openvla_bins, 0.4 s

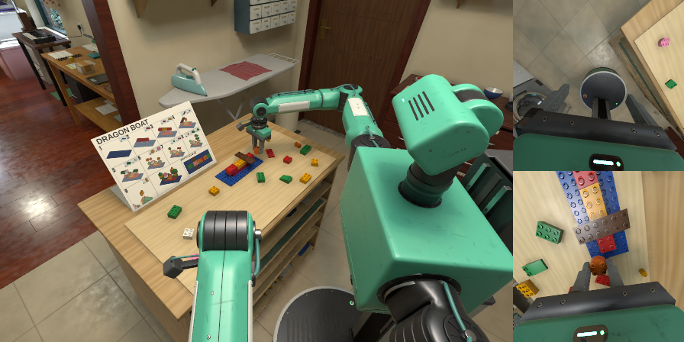R 6 -99 1211, -3 76 65, -67 -49 55, 30. L -49 253 533, -2 76 65, 0 -65 76, 110. Base. Camera 792, 3 -76 -65

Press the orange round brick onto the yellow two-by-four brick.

75 145 90 128 111 114 48 128 128 128 128 128 128 255 128 128 128
